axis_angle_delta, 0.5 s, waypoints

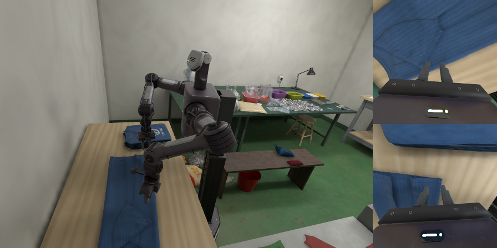R 365 -34 78, 0 0 -100, -91 -42 0, 30. L 285 411 98, 11 -1 -99, -34 -94 -3, 26. Base. Camera 189 1053 852, -7 -88 -46, -100 3 9

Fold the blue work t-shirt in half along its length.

right position: 0.0 0.3 -0.6; rotation: -0.01 0.01 1.00 17.2
left position: 7.8 -5.1 0.4; rotation: 0.07 0.19 -0.98 33.0; gripper: 2.9
base: 0.0 0.0 0.0
